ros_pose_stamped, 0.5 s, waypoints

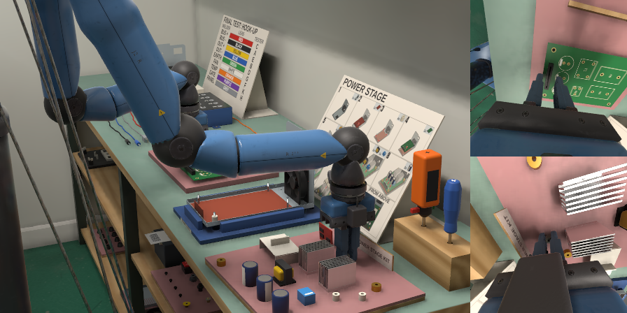R 525 -306 33, 0 0 -100, -100 0 0, 11. L 395 293 59, 0 0 -100, 100 3 0, 24. Base. Camera -138 -1462 704, 33 88 -33, 93 -36 -3
right_pose: {position: {x: 0.5248, y: -0.3061, z: 0.0332}, orientation: {x: -0.707, y: 0.707, z: 0.000, w: 0.000}}
right_gripper: {position: 0.0113}
left_pose: {position: {x: 0.3951, y: 0.2929, z: 0.0593}, orientation: {x: 0.697, y: 0.717, z: 0.001, w: 0.001}}
left_gripper: {position: 0.0243}
base: {forward: 0.0000, left: 0.0000, turn_left: 0.000}

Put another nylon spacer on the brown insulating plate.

right_pose: {position: {x: 0.5034, y: -0.2624, z: 0.0898}, orientation: {x: -0.707, y: 0.707, z: 0.001, w: 0.000}}
right_gripper: {position: 0.0062}
left_pose: {position: {x: 0.3950, y: 0.2927, z: 0.0596}, orientation: {x: 0.697, y: 0.717, z: 0.001, w: 0.001}}
base: {forward: 0.0001, left: -0.0001, turn_left: 0.000}
